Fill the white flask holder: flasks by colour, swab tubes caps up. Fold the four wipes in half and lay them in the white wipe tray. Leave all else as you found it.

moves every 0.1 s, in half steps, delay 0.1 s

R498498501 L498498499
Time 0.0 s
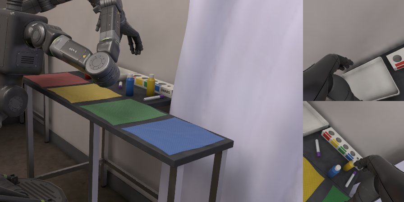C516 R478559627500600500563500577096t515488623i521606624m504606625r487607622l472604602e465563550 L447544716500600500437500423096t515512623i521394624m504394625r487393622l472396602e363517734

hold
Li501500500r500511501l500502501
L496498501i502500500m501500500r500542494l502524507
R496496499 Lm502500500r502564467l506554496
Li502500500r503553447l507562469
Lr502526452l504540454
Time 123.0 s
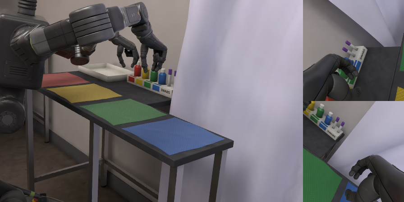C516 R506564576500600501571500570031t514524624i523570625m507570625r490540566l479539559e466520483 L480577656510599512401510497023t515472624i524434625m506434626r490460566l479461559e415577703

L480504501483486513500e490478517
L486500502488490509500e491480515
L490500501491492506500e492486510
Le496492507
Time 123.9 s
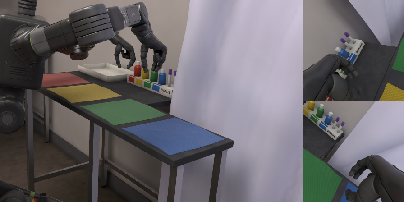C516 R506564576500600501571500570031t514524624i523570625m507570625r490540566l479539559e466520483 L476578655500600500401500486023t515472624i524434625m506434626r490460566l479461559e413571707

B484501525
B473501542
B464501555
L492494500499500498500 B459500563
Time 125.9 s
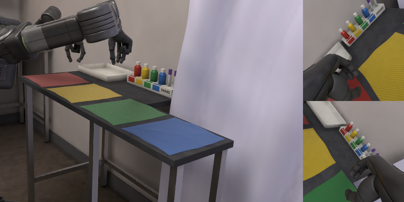C516 R472564606500600501542500591031t514524624i523570625m507570625r490540566l479539559e466520505 L417578671500600500412500452023t515472624i524434625m506434626r490460566l479461559e339571697

L498496499e475438521
Le474434519
Le474434517
Le477436514
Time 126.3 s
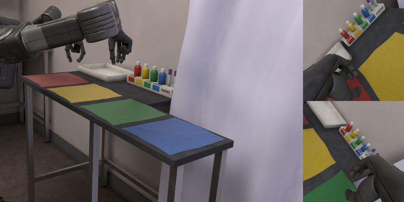C516 R472564606500600501542500591031t514524624i523570625m507570625r490540566l479539559e466520505 L417578670500600500412500452023t515472624i524434625m506434626r490460566l479461559e335561701

Le478436510
Le483434505
Le483444505
hold
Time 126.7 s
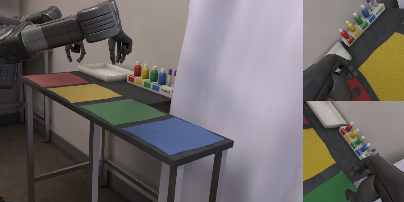C516 R472564606500600501542500591031t514524624i523570625m507570625r490540566l479539559e466520505 L417578670500600500412500452023t515472624i524434625m506434626r490460566l479461559e331547703

hold
L498498501
hold
hold
hold
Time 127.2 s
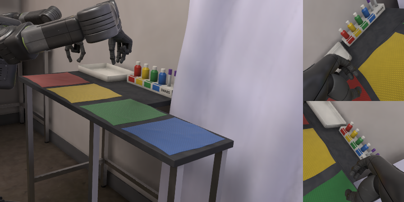C516 R472564606500600501542500591031t514524624i523570625m507570625r490540566l479539559e466520505 L417578671500600500412500452023t515472624i524434625m506434626r490460566l479461559e330544703

Lt500503501i500496501m500499500
Lt500512502i500485502m500491501r500502507l500501502
Lt500526502i499475502m499481502r499495532l501503517
Lt501531500i498467499m498469501r497466553l498486542
Lt501529497i497477498m498474500r498444548l493451545
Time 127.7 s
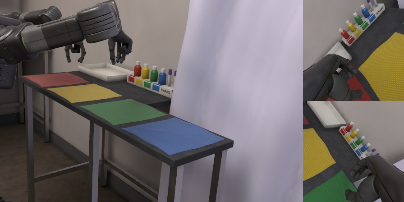C516 R472564606500600501542500591031t514524624i523570625m507570625r490540566l479539559e466520505 L417578671500600500412500452045t514483626i524420628m506426627r490462576l479463564e330544703

Li498485496m498480498r499439524l492437527
Li499494498m499488498l493451504
Lr500482498l500479495
Lm500497499l500491495
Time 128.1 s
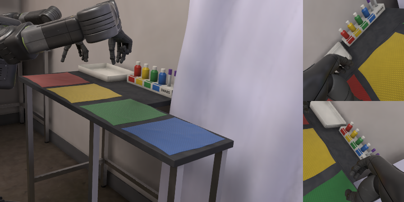C516 R472564606500600501542500591031t514524624i523570625m507570625r490540566l479539559e466520505 L417578671500600500412500452096t515511623i521396625m504397626r488400623l472405607e330544703

Ll501494497
Lr500499500
Rt501498501i500503501m500501500 Ll500498499
Rt500489502i500513502m499508501r500499508l501499503
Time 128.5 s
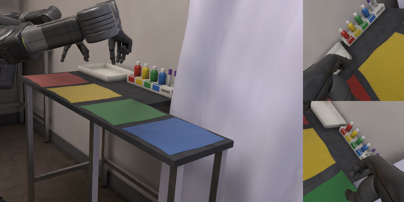C516 R472564606500600501542500591031t514524624i523570625m507570625r490540566l479539559e466520505 L417578671500600500412500452096t516512623i521394624m504394625r488394622l472396602e330544703

Rt500476502i499524502m499520502r499502529l501497517
Rt500470499i498527499m498524502r496534553l498514542
Rt501474497i498523497m498526500r496561548l493548545
Ri498514497m498519498r498559527l492563527
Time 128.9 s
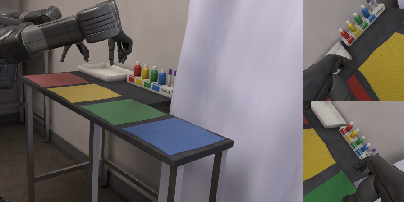C516 R472564606500600501542500591072t514503626i523592628m506587627r489542596l480536578e466520505 L417578671500600500412500452096t516512623i521394624m504394625r488393622l472397603e330544703

Rm499512498r501539504l494549504
Rr501516497l500521495
Rt499500500i500499500m500500499r500504498l500501499 Lt499495501i500501500m500501500r500501500l500502501
R494500502t500506501i500494501m500493500r500494499l500488503 L498500499t499489501i500506501m500507500r500507500l500506503
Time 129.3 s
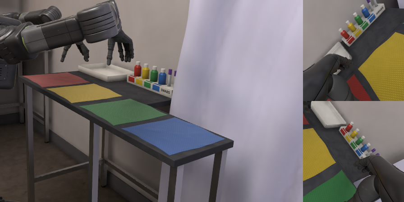C516 R472564606500600501542500591096t515488623i521604625m504606626r488604623l472597606e466520505 L417578671500600500412500452096t516512623i521394624m504394625r488393622l472397603e330544703

R491504504500502500500t500511501i500489500m500488500r500488500l500488503 L498502499t499484501i500512501m500512500r500512500l500510505
R484514510500504500500t500512501m500488500r500488500l500489501 L499506496t500487500i500515501m500512500r500511500l500511504
R478522518500506500500t500513500i501495498m500488500r500488500l500500499 L500510494t500488500i500513500m500512500r500511500l500511502
R471530524501506498500t500512500i501494499m500488500r500488500l499499499 L501514489t500488500i500512500m500512500r500511500l500507501e508498498
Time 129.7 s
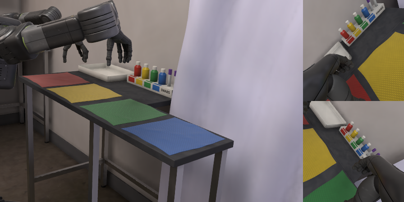C516 R470566607500600501544500590081t515498624i520592626m504595625r487594622l473583610e466520506 L417579670500600500412500452077t515497624i521406625m504404625r488404622l473408608e330544703

R468536527501508498500t500512500i500488500m500488500r500488500l500498500 L501516489t500493500i500512500m500512500r500511500l500505500
R464538528502508499500t500502500i500497500m500499500r500496500l500501500 L501516489501500498500t500494500i500505500m500510500r500511500l500504500
R463538531500508500500t500511499i500493500m500498499r500497500l500499500 L501520489i500505500m500505500r500505500
R463538531499508498500t500502500i500497500m500497500r500498500l500499500 L501518489t500499500i500501500m500499500r500504500
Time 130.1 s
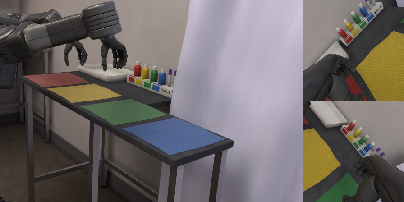C516 R464573613500600501548499588058t515510624i521584625m504583625r487581622l473582609e469519513 L417582668501600500412501452053t515487624i521420625m504418625r488417622l473417609e331545703

R464540530499510498500t500504500i500494500 L501518489t501493500i500505500m500501500
R464538530502510499500m500495500e508494560 L501518489501498498500t500499500i500501500
R464538530502508499500t500511499i500495500m500499500 L501518487t500495500i500503500m500503500
R464538528502508499500t500499500i500499500 L501520487t500503500i500499500
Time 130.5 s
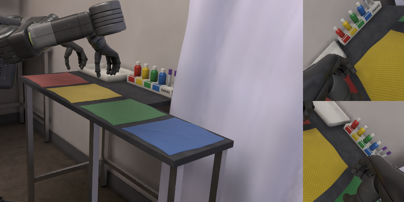C516 R457582619501600501554499584051t515514624i521580625m504580625r488579622l472581609e471518525 L418587666501600501412502452046t515482624i521423625m504420625r488421622l473419609e333547703

R466540528502508499500t500499500m500499500 L501520489t500502500
R469544525501508498500 L502526491
R476548519499506498500m500499500 L500534492502500499500
R485548512500504500500e506520540 L498540494
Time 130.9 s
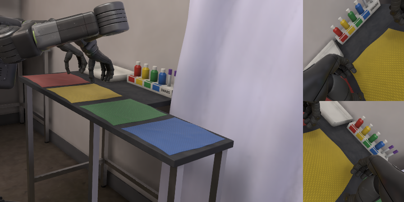C516 R451590625502600502559497581048t515515624i521578625m504579625r488579622l472581609e472520537 L419592664502600501413502452047t515484624i521422625m504422625r488421622l473419609e334550702

R493546504 L499542496e499520498
R498536499 L499534498
R499520498 L499520498
R499512496 L498514499
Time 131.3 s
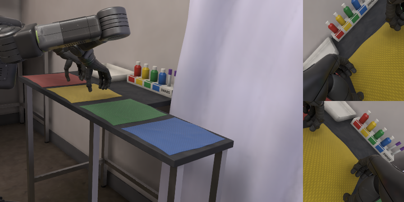C516 R449600627502600502560497580048t515515624i521578625m504578625r488579622l472581609e473524543 L419600664502600502413503452047t515484624i521422625m504422625r488421622l473419609e335554702

R498504499
hold
hold
hold
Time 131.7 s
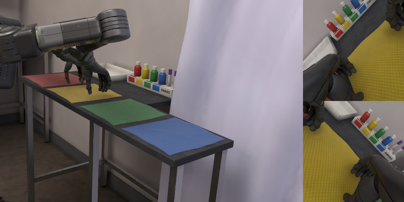C516 R448602627502600502560497580048t515515624i521578625m504578625r488579622l472581609e473525544 L419602664502600502413503452047t515484624i521422625m504422625r488421622l473419609e334555702

hold
hold
L499498498
L501498496
hold
L499498498
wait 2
R499502498 L498502499
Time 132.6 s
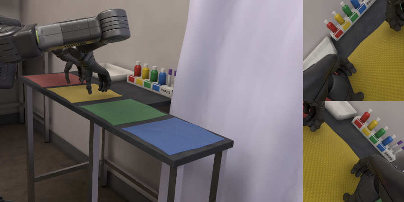C516 R448602627502600502560497580048t515515624i521578625m504578625r488579622l472581609e473525544 L419602664502600502413503452047t515484624i521422625m504422625r488421622l473419609e335555702

R500506500 L498506499
R500514500 L498514499498500501500
R499516498 L500516500
R499516498 L500514500
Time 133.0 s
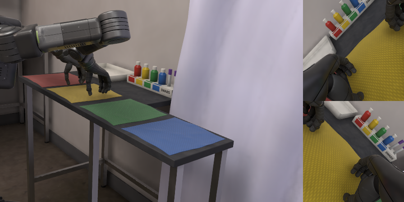C516 R449604627502600502560498580048t515515624i521578625m504578625r488579622l472581609e474526544 L419604664502600501413502452047t515484624i521422625m504422625r488421622l473419609e335556702

R499510498 L500510500
R499504498
R499500498 L498500499
hold
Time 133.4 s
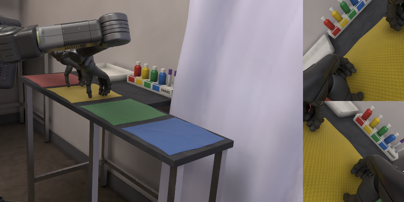C516 R449606627502600502560497580048t515515624i521578625m504578625r488579622l472581609e474528545 L419606664502600501413502452047t515484624i521422625m504422625r488421622l473419609e334557701

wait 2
R500500500 L499500498
R500502500 L499502498
R498504499 L499504498
R498504499 L500504500
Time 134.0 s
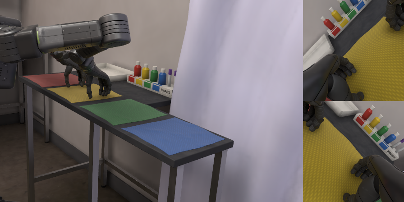C516 R449607627502600502560497580048t515515624i521578625m504578625r488579622l472581609e474529545 L419607664502600501413502452047t515484624i521422625m504422625r488421622l473419609e334558701

R498504499 L498506501
R499506498 L498506499
hold
R499506498498500501500
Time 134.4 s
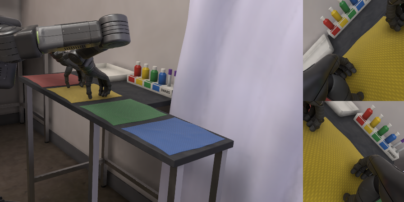C516 R449607627502600502560497580048t515515624i521578625m504578625r488579622l472581609e474529545 L419607664502600501413502452047t515484624i521422625m504422625r488421622l473419609e334558701

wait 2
R499504498
Lt500501500
Rt500500501
hold
Lt500501501
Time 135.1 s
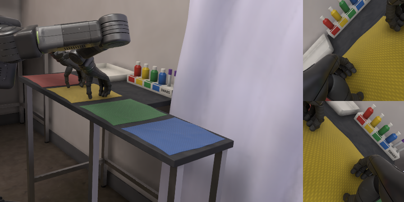C516 R449607627501600501560498580049t515515624i521578625m504578625r488579622l472581609e474529545 L419607664502600501413502452048t515485624i521422625m504422625r488421622l473419609e334558701

Rt500503500i500497500m500498500r500497500l500498500 Lt500498501i500503500m500503500r500503500l500503500
Rt500505500i500495500m500495500r500495500l500495500 Lt500495500i500505500m500505500r500505500l500505500
Rr500495500 Li500505500r500505500l500505500
R499504498t500505500i500495500m500495500r500495500l500495500 L498504501t500495500i500505500m500505500r500505500l500505500
Rt500505499i500495500m500495500r500495500l500495500 Li500505500m500505500r500506500l500505500
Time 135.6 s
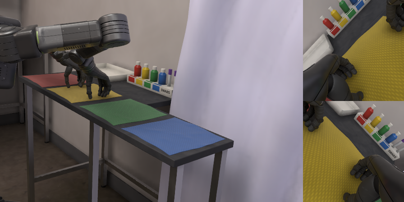C516 R449607627501600501560499580043t515516625i521574625m504574625r488575622l472577609e474529545 L419607663501600501412502452042t515483624i521427625m504427625r488425622l473424609e334558701

Rt500506499m500495500r500495500l500495500 Lt500495500i500505500m500505500l500505500
Ri500495500m500495500r500495500l500495500 Lt500494500i500505500m500505500r500506500l500505500
Rt500501500i500495500m500495500r500495500l500495500 Li500505500m500505500r500506500l500505500
Rm500495500r500495500l500495500 Lt500498500i500505500m500505500r500506500l500505500
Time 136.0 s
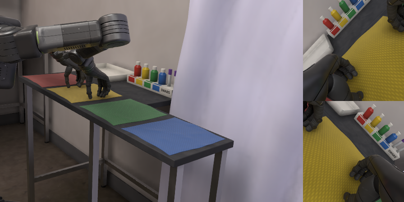C516 R449607627501600501560499580037t515517624i521568625m504568625r488569622l472571609e474529545 L419607663501600501412502452035t515483625i521433625m504433625r488432622l473430609e334558701

Ri500495500m500495500r500495500l500495500 Li500505500m500505500r500506500l500505500
Ri500495500m500495500r500495500l500495500 Li500505500m500505500r500506500l500505500
Ri500495500m500495500r500495500l500494500 Li500506500m500505500r500506500l500505500
Ri500495500m500495500r500495500l500494500 Li500506500m500505500r500506500l500505500
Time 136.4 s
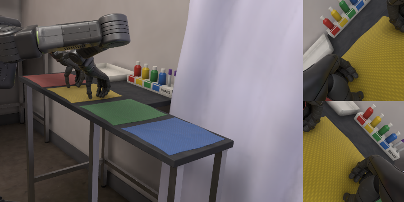C516 R449607627501600501560499580032t515516624i521562625m504562625r488562622l472564609e474529545 L419607664501600501412502452029t515483625i521439626m504439625r488440622l472436609e334558701

Ri500495500m500495500r500495500l500494500 Li500506500m500505500r500506500l500505500
Ri500495500m500495500r500495500l501494500 Li500506500m500505500r500506500l500505500
Ri500495500m500495500r500495500l501494500 Li500506500m500505500r500506500l500505500
R499502498i500495500m500495500r500495500l500494500 Li500506500m500505500r500506499l500505500
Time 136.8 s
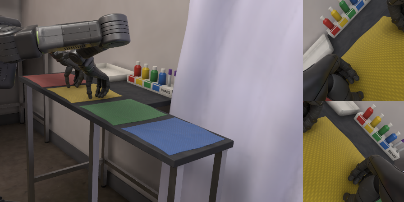C516 R449607627501600501560498580026t515516625i521556626m504556625r488556622l472557609e474529545 L419607664502600501413502452023t515483625i521446626m504445625r488447622l472442609e334558701

Ri500495500m500495500r500495500l500494500 Li500507499m500505500r500506499l500505500
Ri500494500m500495500r500494500l500495500 Lm500506500l500505500
R499504498i500494499m500495500r500494500 Lt500494500i500501500m500503500l501505500
Rt500513499m500498499 Lt501480497i499505498m500503498
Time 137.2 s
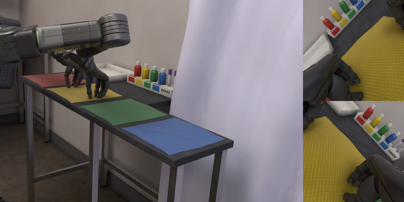C516 R449607627502600501560498580020t515516625i521551626m504550626r487550622l472550610e474529545 L419607664502600501413502452017t515483625i521453624m504450626r488453621l472448609e334558701

Rt501526495i499491496m500496497 Lt503468492i498512495m501506496
Rt503538489i498486493m501493495 Lt504459486i498518491m501509495l500501500
Rt504538487i498485492m501491496 Li498512493m501508496
Rt500497502i500504502m500502502 L500500500t504476490i496512494m500506498
